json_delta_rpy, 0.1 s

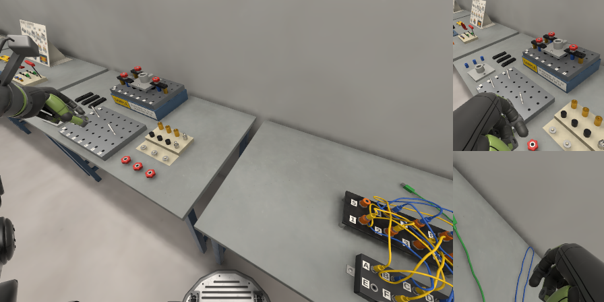R 267 -736 195, -20 -30 -94, 78 -63 4, 14, tips 17 27 107, 17 67 108, 6 43 74, -10 41 66, -21 39 60. L 464 363 339, 30 -35 -89, -76 -65 0, 11, tips 17 -29 106, 17 -66 107, 7 -44 74, -10 -40 66, -21 -39 59. Base. Head 0 48. Camera 100 -1 618, 67 0 -74, 0 -100 0

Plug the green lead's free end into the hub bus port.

{"right": {"position": {"x": 10.2, "y": -0.4, "z": -4.1}, "rotation": {"roll": 3.2, "pitch": -2.3, "yaw": -1.0}}}
